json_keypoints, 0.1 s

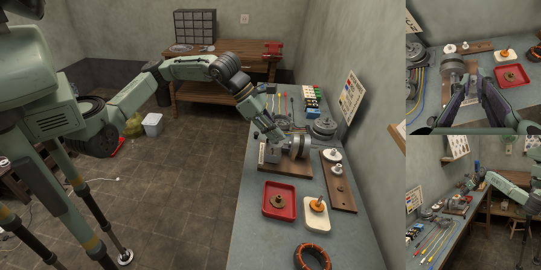R 687 -297 130, 35 -60 -72, -87 -50 0, 13. Base. Camera 244 -603 524, 41 67 -62, 84 -55 -4
{"arm": {"points": [644.9, -224.7, 215.7, 701.3, -289.1, 130.0, 672.7, -305.5, 129.8]}, "base": [0.0, 0.0, 0.000]}

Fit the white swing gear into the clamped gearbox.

{"arm": {"points": [646.7, -219.9, 194.2, 696.6, -287.4, 107.9, 679.2, -297.3, 107.9]}, "base": [0.0, -0.1, 0.000]}
